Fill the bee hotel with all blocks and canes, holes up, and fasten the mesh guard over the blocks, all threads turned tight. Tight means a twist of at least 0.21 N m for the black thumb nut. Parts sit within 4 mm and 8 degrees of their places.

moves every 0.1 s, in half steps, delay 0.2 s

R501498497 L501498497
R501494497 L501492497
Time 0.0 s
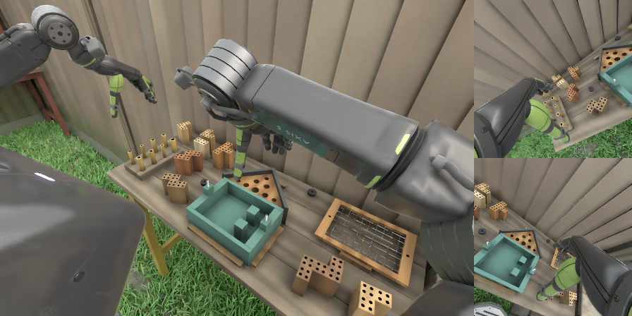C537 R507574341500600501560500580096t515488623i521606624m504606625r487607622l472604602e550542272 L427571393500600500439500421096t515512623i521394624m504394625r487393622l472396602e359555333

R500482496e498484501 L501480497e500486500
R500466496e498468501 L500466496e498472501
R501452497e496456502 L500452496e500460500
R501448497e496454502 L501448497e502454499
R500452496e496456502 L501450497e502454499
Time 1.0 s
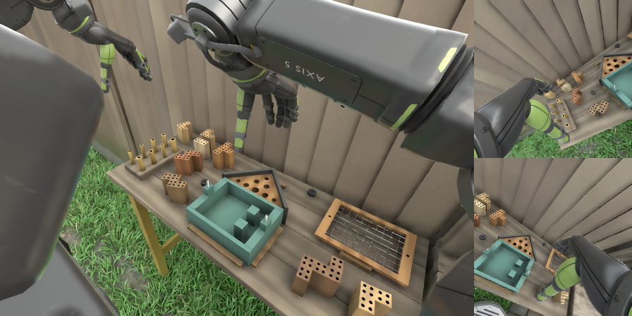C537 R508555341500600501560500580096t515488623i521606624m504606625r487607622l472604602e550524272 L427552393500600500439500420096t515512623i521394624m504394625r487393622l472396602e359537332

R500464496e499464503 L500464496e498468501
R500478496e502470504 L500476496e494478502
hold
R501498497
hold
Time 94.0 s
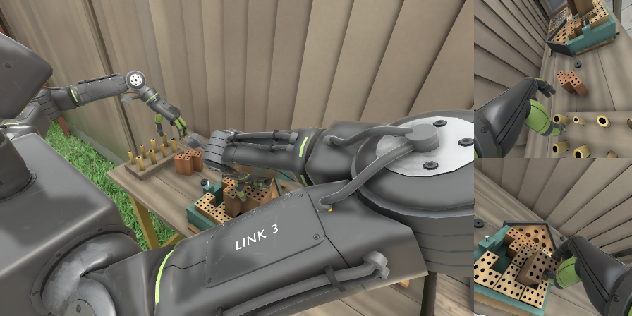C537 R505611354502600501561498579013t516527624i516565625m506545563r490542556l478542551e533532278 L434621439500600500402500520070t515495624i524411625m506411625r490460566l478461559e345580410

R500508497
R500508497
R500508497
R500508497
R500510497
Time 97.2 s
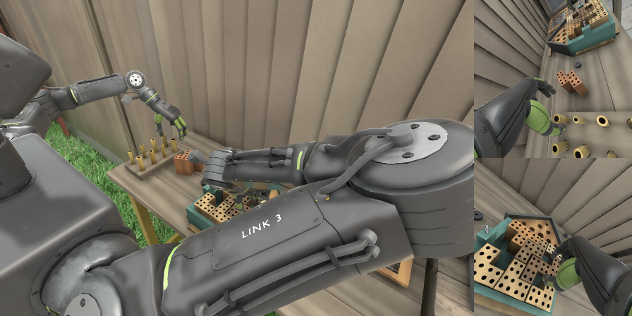C537 R505620353503600501561498579024t515520624i516574626m506543572r490541562l478539556e535536283 L434621439500600500402500520070t515495624i524411625m506411625r490460566l478461559e345580410

Rm500500501r500500502l501500502
hold
Rr500499501l501500501 L500496497
R500488497i499500500r500499501l500500501e500490500 L500488497e501490502
R500472497e500474500 L500472497e501474502
R499456498e500460500 L500456497e501460502
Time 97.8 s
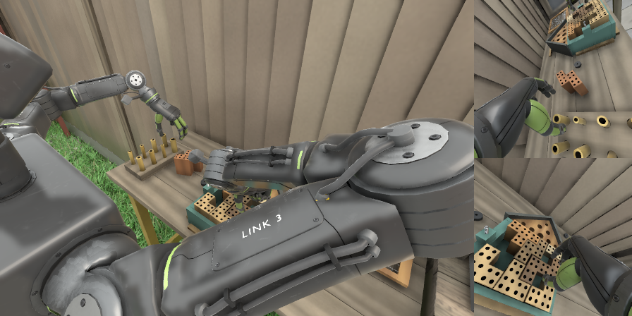C537 R505618353503600501561498579025t515520624i515574626m506544574r490540566l478539559e535536283 L434619439500600500402500520070t515495624i524411625m506411625r490460566l478461559e345579410

R500450497i500499500e498454497 L500446497e501456502
R500450497e498454497 L500448497e503456500
R500454497e499458498 L500452497e501458502
R500456497e500460500 L499458498e501460502
R500468497e502466506 L499468498e500462500
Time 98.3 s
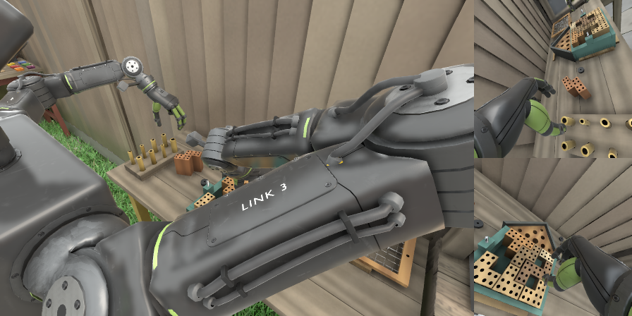C537 R505607353503600501561498579024t515520624i515574626m506544574r490540566l478539559e534524282 L434607439500600500402500520070t515495624i524411625m506411625r490460566l478461559e345568410

R500486497e504480509 L500484497e500476500
Re502496506
hold
R498496497
hold
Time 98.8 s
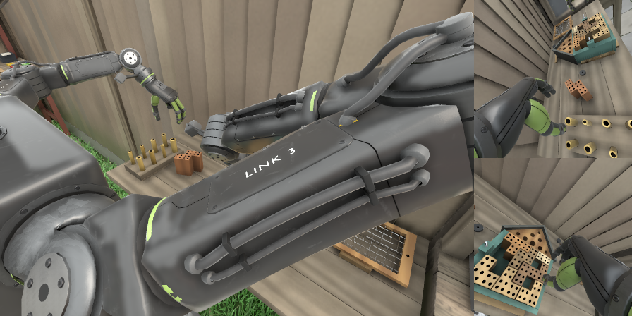C537 R505603353503600501561498579024t515520624i515574626m506544574r490540566l478539559e535519283 L434604439500600500402500520070t515495624i524411625m506411625r490460566l478461559e345563410

R502496496 L500498497t500503500i500497500m500497500
R518498494500498500500 L513508490
R541498492 L527522480
R574496485500496500500 L551546465
R603494481500494500500 L570564450
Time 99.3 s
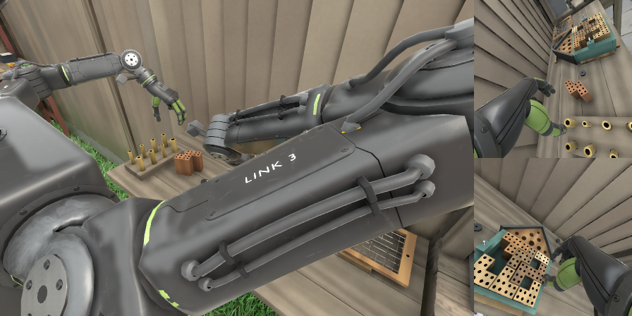C537 R509603353503600501560498580024t515520624i515574626m506544574r490540566l478539559e536520278 L436606437500600500402500520075t515498624i524408625m506408625r490460566l478461559e347563411

R614494480498492501500 L575568447
R616494478498492501500e509544418 L570564450e549520516
R613494481500492500500 L549546466
R613494481500492500500 L527524480
R612492479500490500500 L508510491
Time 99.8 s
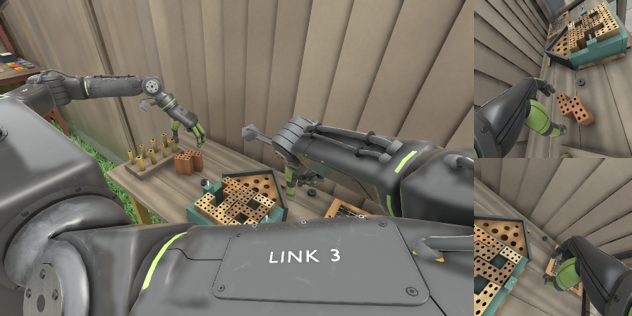C537 R540601348501600500555499584024t515520624i515574626m506544574r490540566l478539559e539531255 L455623425500600500402500520075t515498624i524408625m506408625r490460566l478461559e358569415

R612492479500490500500
R613494481499492498500
R611496482499492498500e508520504
R606498481499492498500
R596502481
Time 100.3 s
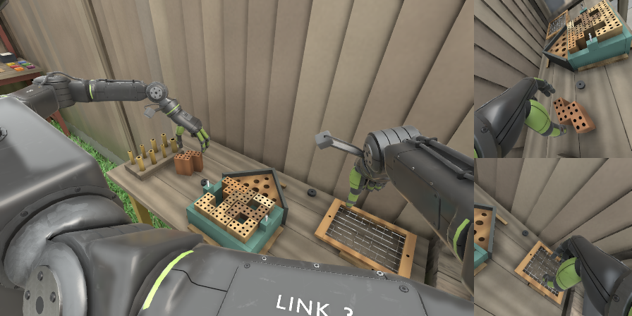C537 R571600344500600500548500588024t515520624i515574626m506544574r490540566l478539559e540537250 L456625424500600500402500520075t515498624i524408625m506408625r490460566l478461559e359570415

R562508489
R524516495499498498500
R503510498
hold
hold
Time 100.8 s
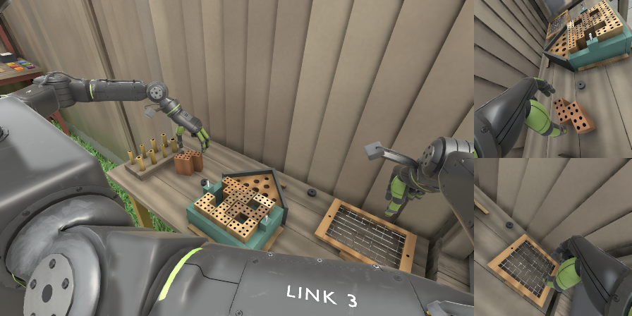C537 R586603341500600499545501589024t515520624i515574626m506544574r490540566l478539559e542540253 L456625424500600500402500520075t515498624i524408625m506408625r490460566l478461559e359570415

hold
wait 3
R494496502
hold
hold
hold
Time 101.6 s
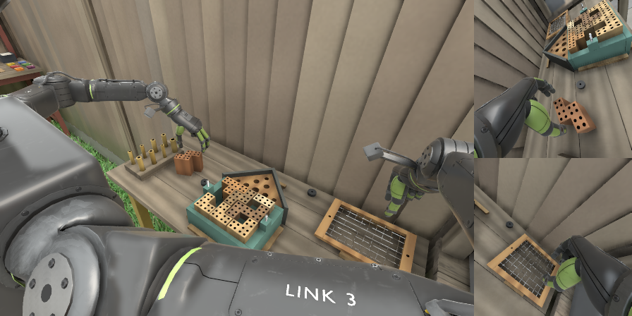C537 R585603342500600499545501589024t515520624i515574626m506544574r490540566l478539559e542539253 L456625424500600500402500520075t515498624i524408625m506408625r490460566l478461559e359570415

L499516498t500495500i500505500m500505500
L497532500
L497532500i500505500m500505500
L497524500t500496500i500505500m500505500
L497512500t500496500i500505500m500505500
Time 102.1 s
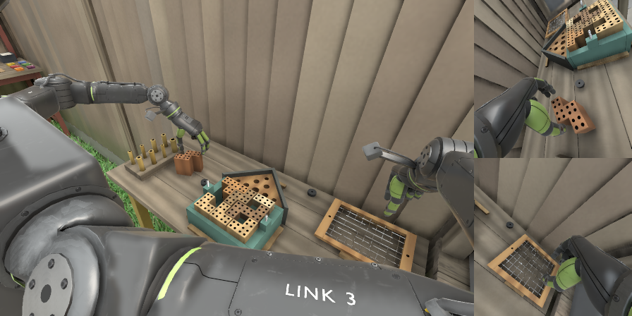C537 R585603342500600499545501589024t515520624i515574626m506544574r490540566l478539559e542539253 L456629424500600500402500520067t515494624i524413625m506412625r490460566l478461559e359572415

Lt500496500i500505500m500505500
L499498498t500496500i500505500m500505500
Lt500496500i500505500m500505500
Lt500495500i500502500m500502500
Lt501481498i499508499m500508498r500500498l501499498
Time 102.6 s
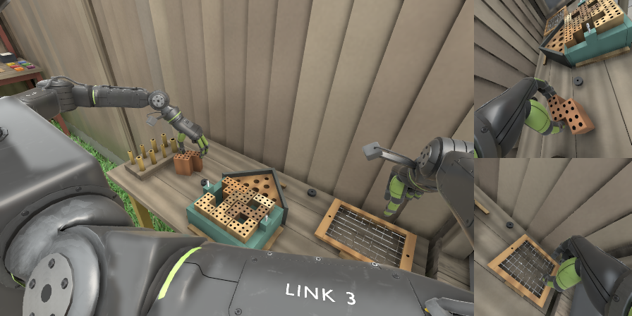C537 R585603342500600499545501589024t515520624i515574626m506544574r490540566l478539559e542539253 L456632424500600500402500520056t515490625i524419626m506419626r490460566l478461559e360573415

L497488500t502468494i499514498m500514496r500500497
L498476497t503465492i499516497m500516495l501499497
L504454489500492500500t503464491i499519497m500518495r500500497
L510438477498480501500i498519497r500500497l500500498
L522426456500468500500r500500497l500500498
L534424435500458500500r500500497l500500498
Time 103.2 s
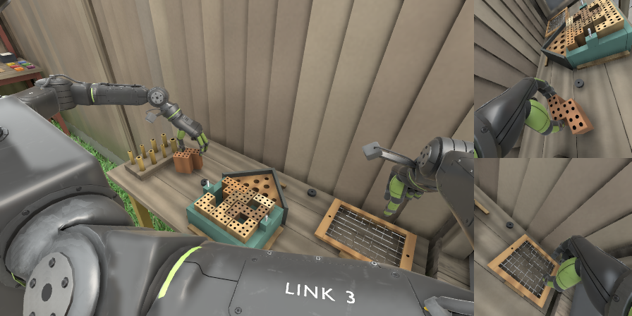C537 R585603342500600499545501589024t515520624i515574626m506544574r490540566l478539559e542539253 L457625423500600500401500516053t515488624i524420625m507420625r490460562l479460556e359570415

L542426422498448501500
L545432417498442501500r500499497l500499498
L548436414500440500500
R497498500 L548438414499440498500
L548442414499440498500r499499498l500499498
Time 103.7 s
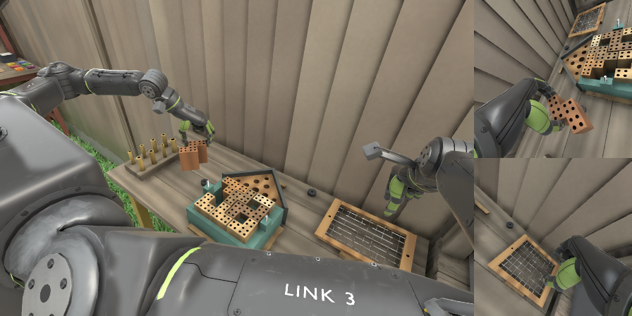C537 R585603342500600499545501589024t515520624i515574626m506544574r490540566l478539559e542539253 L469605401499600500406499466053t515488624i524420625m507420625r490459558l479459553e373561418

L549448411500442500500
L548468407498448501500
L546496414498456501500r500498499
L527534445500472500500e585506467
L507558480500486500500
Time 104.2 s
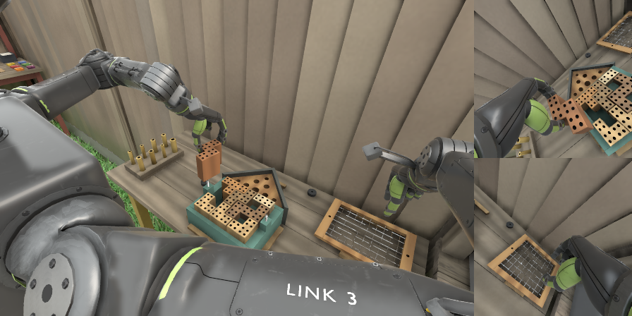C537 R586603341500600499545501589024t515520624i515574626m506544574r490540566l478539559e542539253 L483595377500600500434500425053t515488624i524420625m507420625r490458556l478458551e410553412

L494552499
L494528502499498498500
L496512501
hold
hold
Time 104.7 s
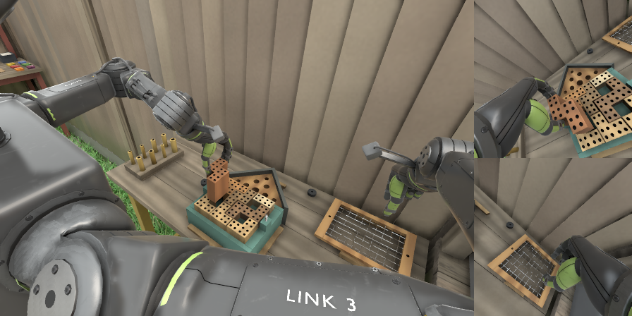C537 R585603342500600499545501589024t515520624i515574626m506544574r490540566l478539559e542540253 L483606375500600500440500420053t515488624i524420625m507420625r490457556l478458551e414558410

hold
hold
hold
hold
hold
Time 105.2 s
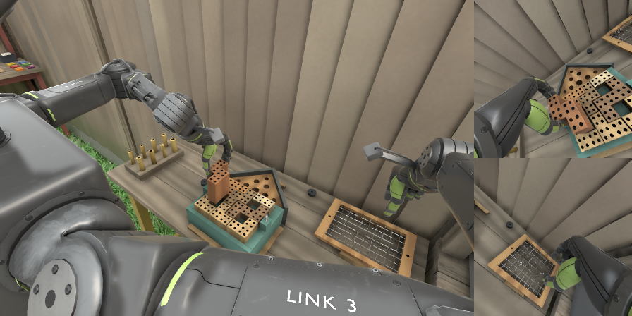C537 R585603341500600499545501589024t515520624i515574626m506544574r490540566l478539559e542540253 L484606374500600500439500420053t515488624i524420625m507420625r490457556l478458551e415558410

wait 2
L496498501498500497500
L496500501495502494500
L497504502495502494500
L497508502
L497510500
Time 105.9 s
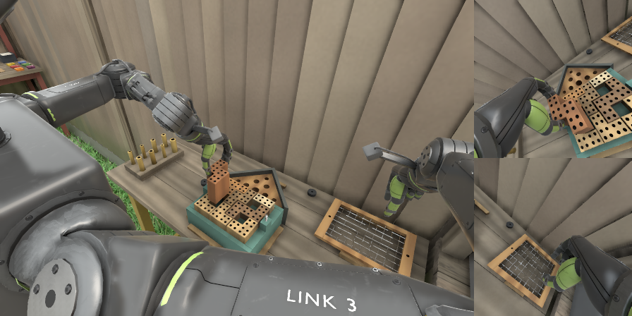C537 R585603342500600499545501589024t515520624i515574626m506544574r490540566l478539559e542540253 L484606374503600498439500421053t515488624i524420625m507420625r490457556l478458551e412560411

L496508498
L497508500
L497508500
L497508500
L497508500
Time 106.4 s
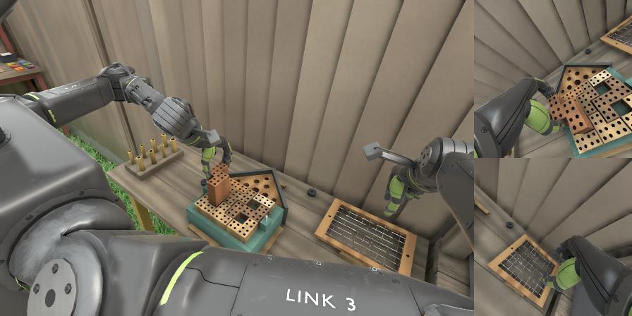C537 R585603342500600499545501589024t515520624i515574626m506544574r490540566l478539559e542540253 L484610375503600497439500421053t515488624i524420625m507420625r490457556l478458551e412562412

L497508500
L497508500
L497510500
L497510500
L497508500
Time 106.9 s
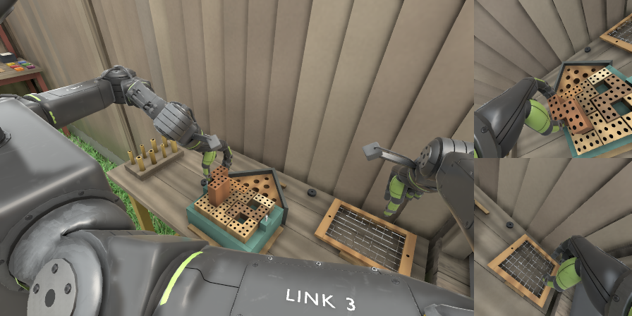C537 R585603342500600499545501589024t515520624i515574626m506544574r490540566l478539559e542540253 L484613375504600497439500421053t515488624i524420625m507420625r490457556l478458551e412564412

L497508500
L497508500
L497508500
L494506499
hold
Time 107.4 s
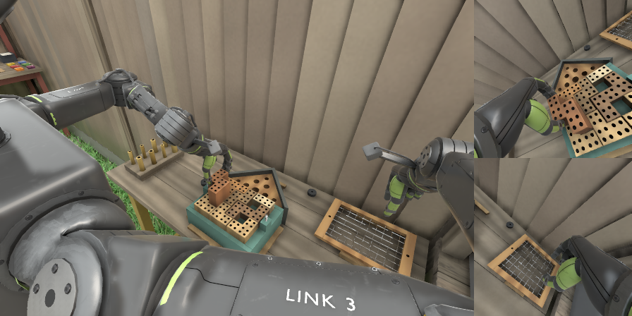C537 R585603342500600499545501589024t515520624i515574626m506544574r490540566l478539559e542540253 L484616375504600497439500421053t515488624i524420625m507420625r490457556l478458551e412566411

hold
L497500500
L498516501
L498532501
L497536500e502514499
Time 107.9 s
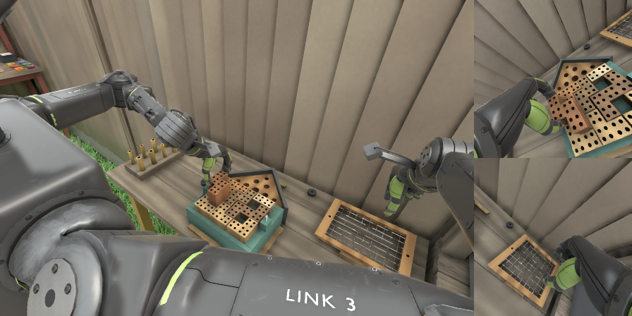C537 R585603342500600499545501589024t515520624i515574626m506544574r490540566l478539559e542540253 L484618375504600497439500421053t515488624i524420625m507420625r490457556l478458551e412567411

L496530498e503508498
L497512500e500506500
Le500502500
L497498500
hold
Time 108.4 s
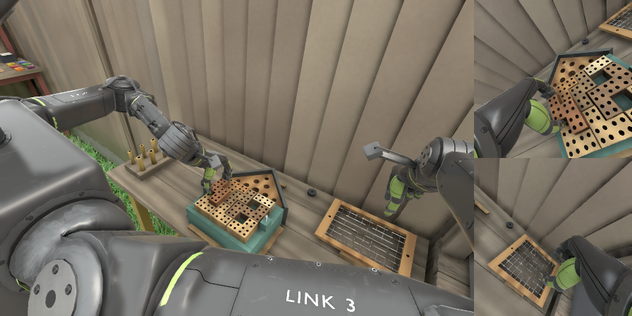C537 R585603342500600499545501589024t515520624i515574626m506544574r490540566l478539559e542540253 L484625375504600497439500421053t515488624i524420625m507420625r490457556l478458551e412570411

L497498500t502473495i499514498m499513497
L497500500t500491499i500505499m500505499
Lt500501500i500499500m500499500
L497496500t500503500i500497500m500497500
L497492500500502500500t500504500i500494500m500494500
L496480501t500508500i500490500m500489500r500502504l500501504
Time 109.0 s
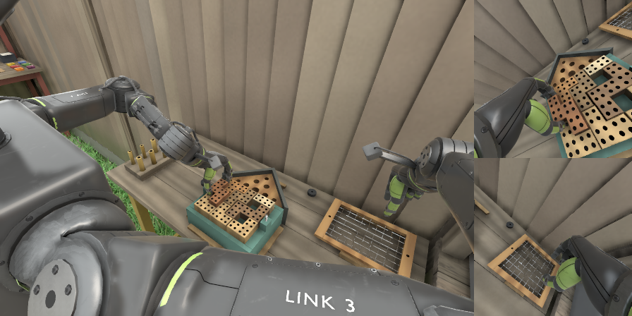C537 R585603342500600499545501589024t515520624i515574626m506544574r490540566l478539559e542540253 L484625375504600497439500421058t515491624i524418625m507418625r490457556l478458551e412570411

L489468506500504500500t500505500i500494500m500494500l500501503
L469462528500510500500t500502500r500502507l501502506
L447462552501516502500r500500504l500500503
L429476568501524502500t500499500r500500502l500500503
L419494575500528500500r500500502l500500502e355486523
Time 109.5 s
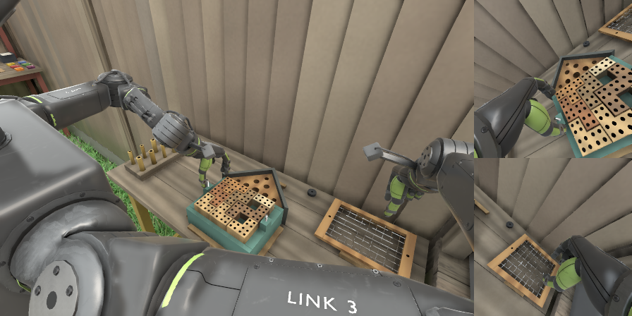C537 R586603341500600499545501589024t515520624i515574626m506544574r490540566l478539559e542540253 L478617381503600498433500426071t515496624i524411625m507411625r490459562l478460556e401565415

L415504580500530500500r500500502e344488509
L415508580501532502500e350490492
L417512579503534500500r500500502l501500501e356494477
L418512578503534500500
L418510581501534502500
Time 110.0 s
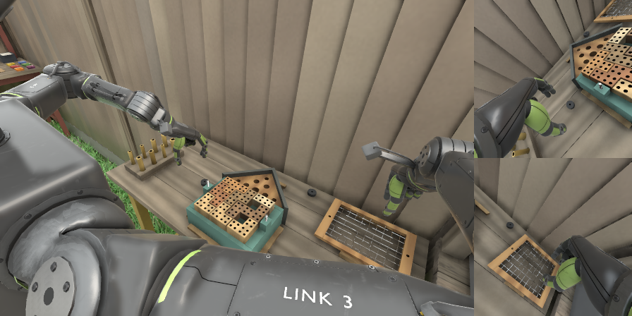C537 R585603342500600499545501589024t515520624i515574626m506544574r490540566l478539559e542540253 L456619403501600498414500449070t515496624i524411625m507411625r490459565l478460558e361562416

L416510582501534502500r500501501l500501501
L418510581503532500500
L420510577503530500500
L429508568503524500500
L440506557502518499500
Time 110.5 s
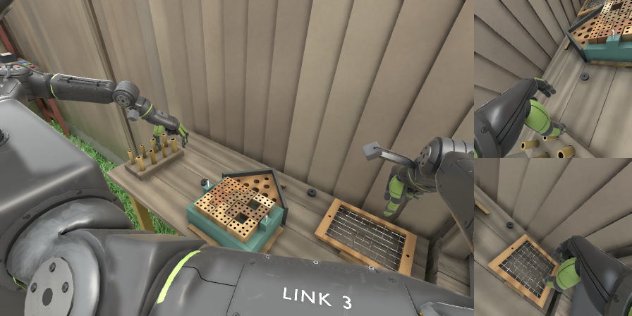C537 R585603342500600499545501589024t515520624i515574626m506544574r490540566l478539559e542540253 L432622427500600499402500479070t515496624i524411625m507411625r490460566l479461560e336562405

L457504539502512499500
L474502522501508502500
L489500508501504502500
hold
hold
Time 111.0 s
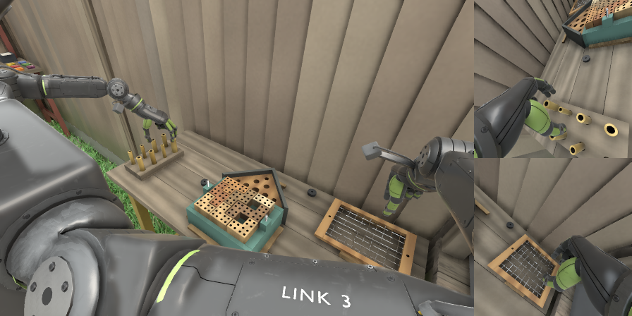C537 R585603342500600499545501589024t515520624i515574626m506544574r490540566l478539559e542540253 L424623435500600500401500487070t515496624i524411625m507411625r490460566l479461560e332562402

hold
hold
L500498497
L500500497
hold
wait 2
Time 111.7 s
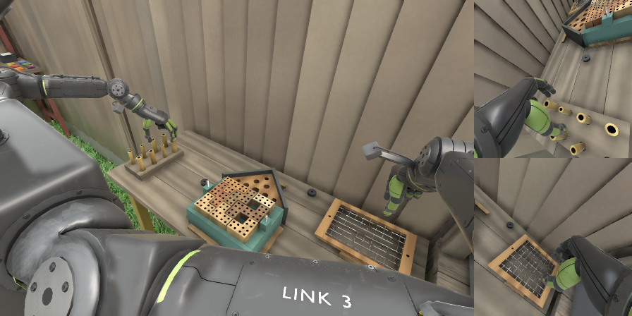C537 R585603342500600499545501589024t515520624i515574626m506544574r490540566l478539559e542540253 L424624435500600500401500487070t515496624i524411625m507411625r490460566l479461560e332562402

L498498497t500495500i500505500m500505500
L496498495
Lt500495500i500505500m500505500
Lt500496500i500505500m500505500
Lt500496500i500505500m500505500
Lt500496500i500505500m500505500
Lt500496500i500505500m500505500
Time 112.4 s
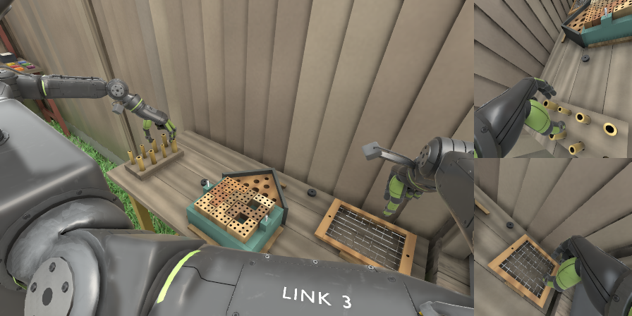C537 R585603342500600499545501589024t515520624i515574626m506544574r490540566l478539559e542540253 L424624435500600500401500487057t515490624i524418625m506418625r490460566l479461560e332562402

Lt500496500i500505500m500505500
Lt500496500i500505500m500505500
L499500498t500496500i500505500m500505500
L499518498t500496500i500505500m500505500
L499536498t500496500i500505500m500505500
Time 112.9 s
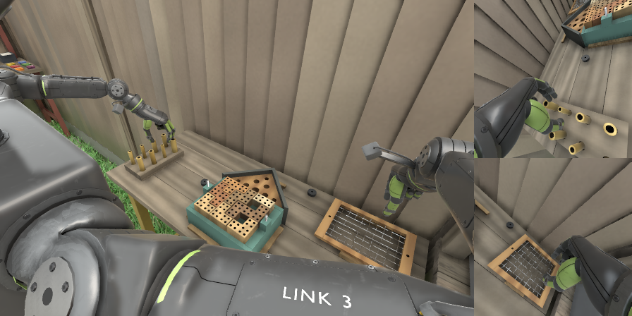C537 R585603342500600499545501589024t515520624i515574626m506544574r490540566l478539559e542540253 L424624435500600500401500487043t515484624i524426625m506426625r490460566l479461560e332563402

L499536498t500496500i500505500m500505500
L499528498t500496500i500505500m500505500
L499514498t500495500i500505500m500505500
Lt500495500i500505500m500505500
L499498498t500495500i500505500m500505500
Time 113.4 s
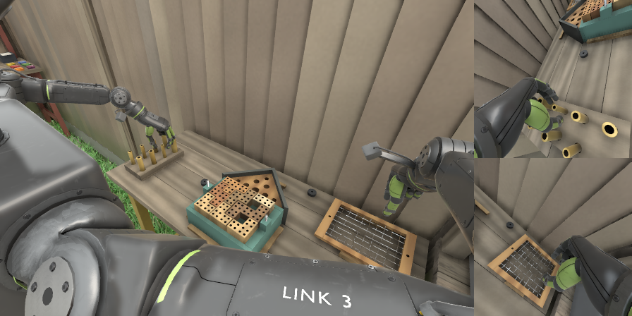C537 R585603342500600499545501589024t515520624i515574626m506544574r490540566l478539559e542540253 L424632435500600500401500487030t515478624i524433625m506433625r490460566l479461560e333564403

Lt500495500i500505500m500505500
Lt500495500i500505500m500505500
Lt500495500i500505500m500505500
Lt500495500i500506500m500505500
Lt500495500i500506500m500505500
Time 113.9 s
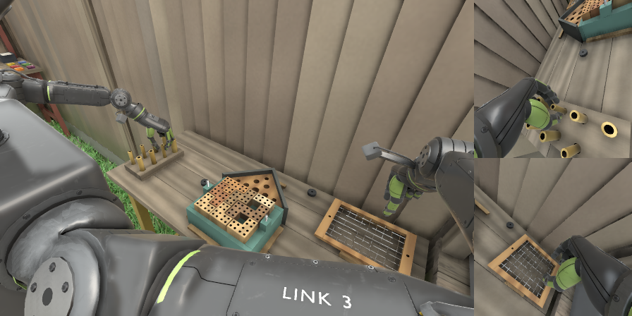C537 R585603342500600499545501589024t515520624i515574626m506544574r490540566l478539559e542540253 L424632435500600500401500487015t515471625i524441626m506441625r490460566l479461560e333564403

Lt500495500i500506500m500505500
L499496498t500497499i499502499m500501499
L497486500t500492497i498502498m500502498r500500498l500499499
L499472498t501488496i498504498m499504497r500500497l501500497
L502448496t501488496i499505498m499505497r500500497l501499497e497484500
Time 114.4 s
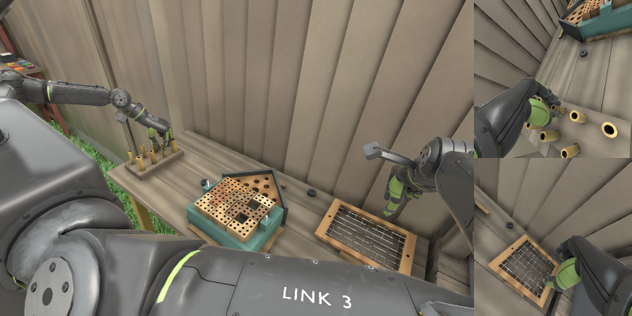C537 R585603342500600499545501589024t515520624i515574626m506544574r490540566l478539559e542540253 L424631434500600500401500487007t515468625i524446626m507445626r490460566l479461560e333564403

L511428492r500500497e500480503
L543420481r500500497l501500498e523482518
L579428466r500500497l500500498e549482533
L603450458t500491497i498506498r500500497l500500498e573482545
L615472454e590482548
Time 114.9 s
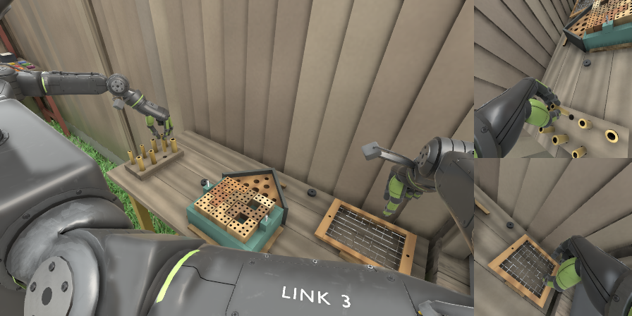C537 R585603342500600499545501589024t515520624i515574626m506544574r490540566l478539559e542540253 L431615432500600500401500487005t516465624i524446626m506445625r490460562l479460556e337559406

L617486453r500499497l500499498
L617494453
L617498450
L616498451r499499498l500499498
L616498451e620492510
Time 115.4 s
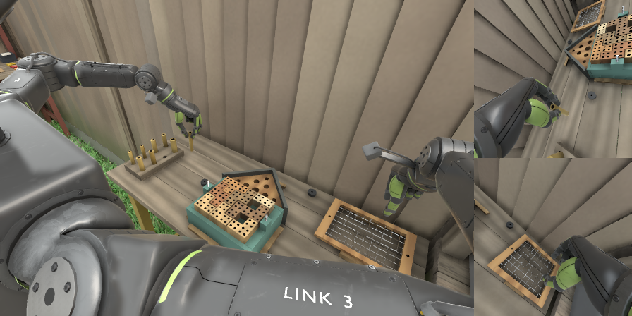C537 R585603342500600499545501589024t515520624i515574626m506544574r490540566l478539559e542540253 L466610418499600500401499487005t515466624i524446626m506445625r490459558l479459553e366556417

L616500451e624490500
L615500454m500505498r500498499e622494489
L615500454
L614498452
L611500452
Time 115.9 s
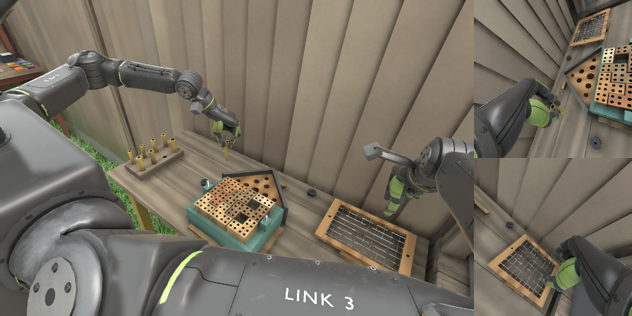C537 R585603342500600499545501589024t515520624i515574626m506544574r490540566l478539559e542541253 L496610406499600500401499487005t515466624i524446626m506445625r490458556l478458551e400555416

L597510460e604510455
L577518470e585514457
L542522483e550520473
L511524494499500498500e517520490
R496494501502500499500 L497510502e503504498
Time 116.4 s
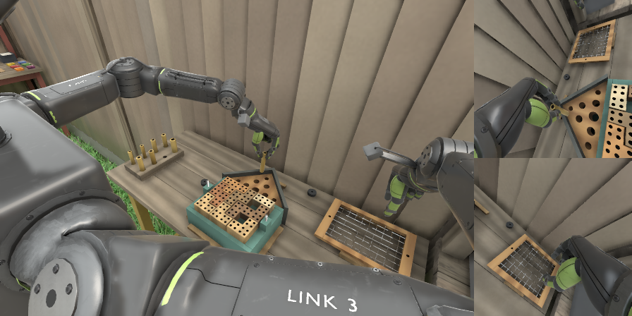C537 R586603341500600499545501589024t515520624i515574626m506544574r490540566l478539559e542540253 L523613394499600500401499487005t515466624i524446626m506445625r490457556l478458551e423558405

Le502504499
hold
hold
hold
hold
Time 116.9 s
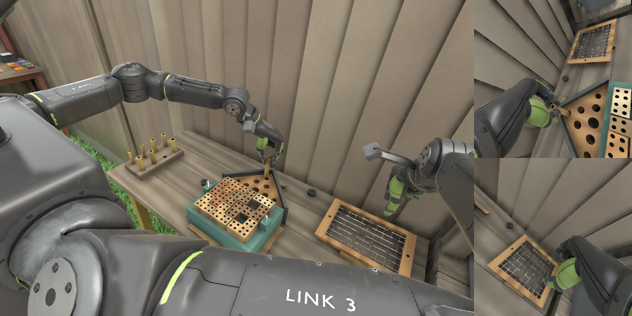C537 R585603342500600500545500589024t515520624i515574626m506544574r490540566l478539559e542540253 L523616394500600500401500487005t515466624i524446626m506445625r490457556l478458551e423559405

hold
hold
L496498501
L494498502
hold
hold
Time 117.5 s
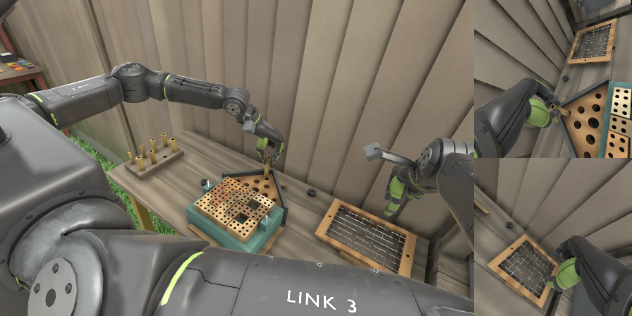C537 R585603342500600500545500589024t515520624i515574626m506544574r490540566l478539559e541540253 L523616395500600500401500487005t515466624i524446626m506445625r490457556l478458551e423559406

L497496500
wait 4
Lt499491497
hold
hold
L497500500500500497500
L499506498500500493500
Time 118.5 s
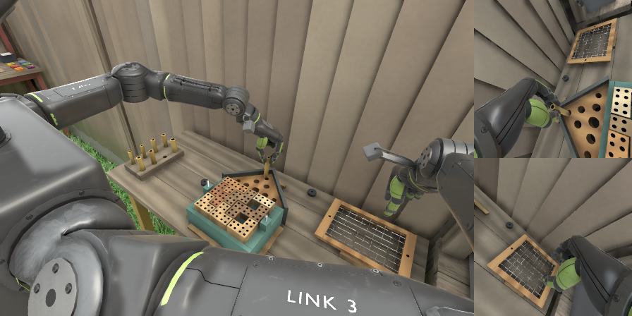C537 R586603342500600500545500589024t515520624i515574626m506544574r490540566l478539559e542540253 L523616395500600500401500487005t515466624i523446625m506445625r490457556l478458551e423559406

L496508498498500491500
L496508501
L497510500
L498510497
L498508497
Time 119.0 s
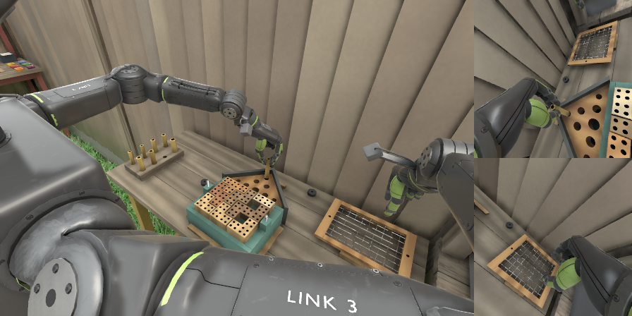C537 R585603342500600500545500589024t515520624i515574626m506544574r490540566l478539559e542540253 L523618395505600499401504487006t514466624i523446625m506445625r490457556l478458551e422561407

L497508500
L496510501
L497510500
L497508500
L496508498
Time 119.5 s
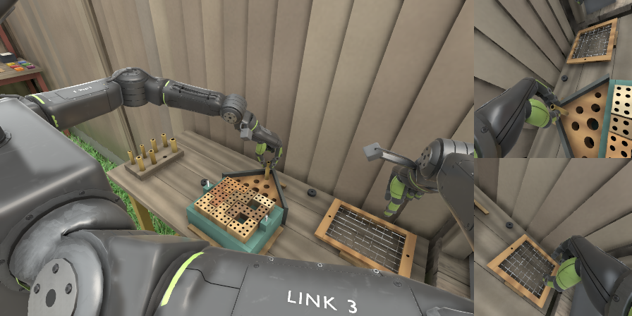C537 R586603342500600500545500589024t515520624i515574626m506544574r490540566l478539559e542540253 L523621395504600499401504487006t514466624i523446625m506445625r490457556l478458551e422563406

L497508500
L497508500
L497508500
L496510501
L496510501
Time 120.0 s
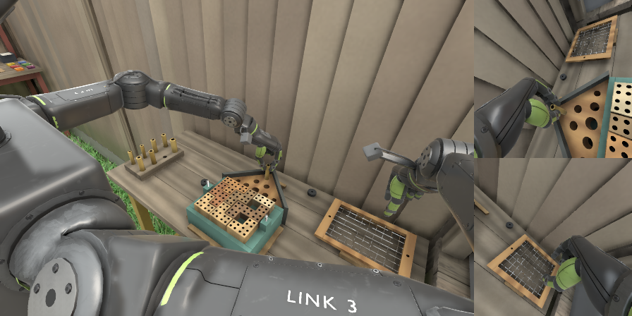C537 R586603342500600500545500589024t515520624i515574626m506544574r490540566l478539559e542540253 L523624394504600499401504487006t514466624i523446625m506445625r490457556l478458551e422565406

L497508500
L497508500
L497510500
L497508500
L496508498t501491498i499506497
